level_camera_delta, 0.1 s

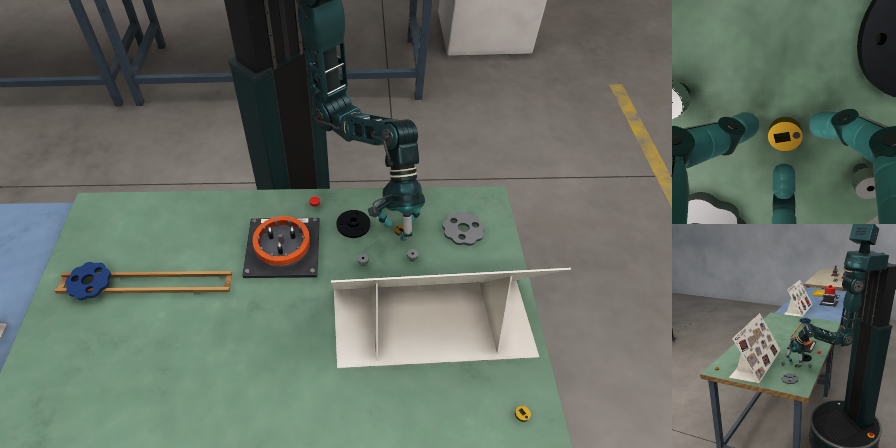R 122 1035 843, 0 100 0, -15 0 99, 45, tips 0 -30 153, 27 15 153, -27 15 153. Base. Camera 1859, -3 77 64, 100 4 0

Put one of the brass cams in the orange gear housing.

R499509501500500500501t500500500i500500500m499500500 B500500500
